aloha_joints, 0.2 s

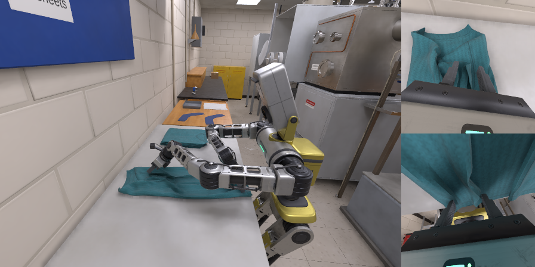R joints 80 13 -91 119 -72 89 -80, 183 -8 879, -46 -10 -88, 12 -99 5, 62. L joints 86 0 -91 55 -124 58 -128, 663 -52 915, 65 -15 -75, -22 -98 0, 43. Torso joints 355. Base. Camera 365 760 1501, 4 -91 -41, -100 -6 4
[1.500, 0.000, -1.583, 0.958, -2.173, 1.014, -2.230, 0.39, 1.403, 0.227, -1.594, 2.081, -1.255, 1.561, -1.395, 0.56, 0.355, 0.000, 0.000, 0.000]

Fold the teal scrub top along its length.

[1.480, -0.016, -1.593, 0.928, -2.186, 0.980, -2.236, 0.39, 1.397, 0.279, -1.581, 2.123, -1.261, 1.554, -1.433, 0.34, 0.355, 0.000, 0.000, 0.000]
